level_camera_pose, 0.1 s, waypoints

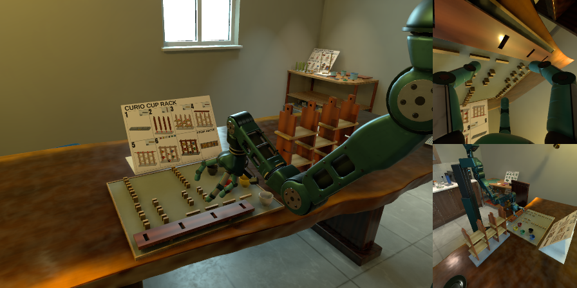R -11 504 805, -58 81 -9, -71 -56 -43, 98, tips 0 -57 153, 50 29 153, -49 28 153. Base. Camera 605, 1 39 92, 100 -2 0
R497626451442581491429444457098t500500500i500500500m500500500 B500500500

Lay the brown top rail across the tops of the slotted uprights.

R490627445472596491433474430097
